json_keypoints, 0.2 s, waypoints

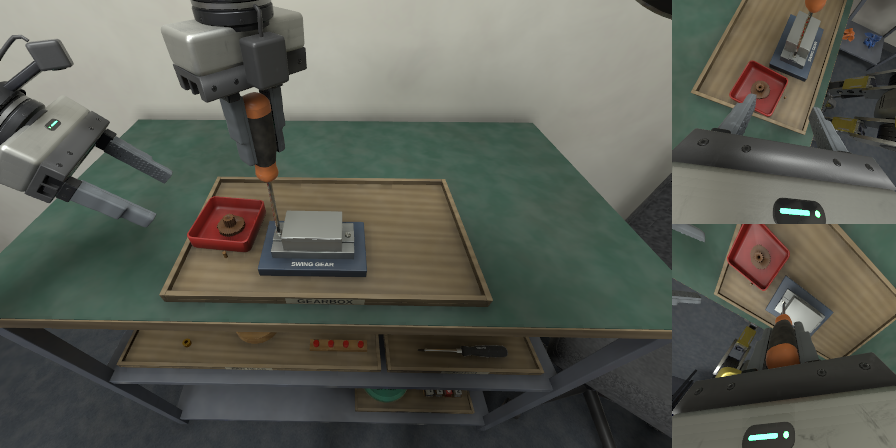R 406 105 200, 0 0 -100, 76 -65 0, 29. L 388 253 139, 14 -64 -75, -98 -21 0, 75. Base. Head 3 46. Camera 119 4 376, 69 4 -72, 6 -100 0
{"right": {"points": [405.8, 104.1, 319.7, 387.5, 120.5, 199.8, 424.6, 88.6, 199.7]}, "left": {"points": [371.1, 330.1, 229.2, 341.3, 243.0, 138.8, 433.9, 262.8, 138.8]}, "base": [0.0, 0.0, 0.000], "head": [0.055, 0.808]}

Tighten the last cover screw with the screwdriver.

{"right": {"points": [407.0, 104.9, 314.9, 392.6, 118.0, 195.0, 421.7, 92.4, 194.9]}, "left": {"points": [372.2, 328.9, 229.1, 342.0, 242.5, 138.1, 434.6, 262.1, 138.0]}}
